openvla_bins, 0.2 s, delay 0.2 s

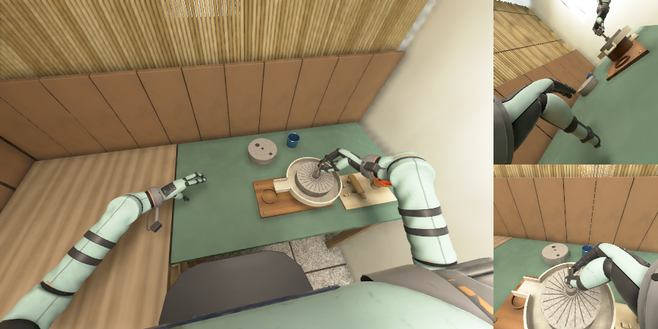R 239 8 554, -70 43 57, -1 -80 60, 0, tips 13 30 105, 13 48 105, 5 38 54. L -182 87 616, 43 18 88, -63 76 15, 81, tips 13 10 103, 18 -89 104, 3 -89 105. Base. Camera 613, 1 -59 -81

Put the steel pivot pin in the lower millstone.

128 129 130 128 128 128 0 128 128 128 128 128 128 128 128 128 128 128 128 128 128 128 255 128 128 128 128 128 128 128 128 128 128 128 128
